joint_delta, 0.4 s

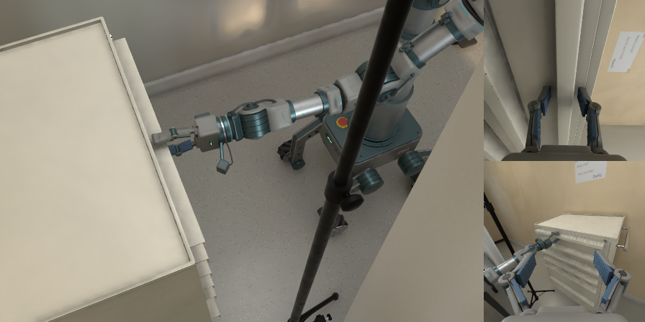R joints 28 67 -36 140 12 -30 -118, 473 -162 248, 82 57 -7, 57 -82 -6, 96. L joints 40 -5 0 54 -134 5 40, 800 151 77, 99 -12 0, -1 -1 100, 48. Torso joints 463. Camera 866 767 1080, -19 -44 -88, -91 41 -1

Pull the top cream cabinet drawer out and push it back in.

R501500500501501499500500 L372425588722377615521548
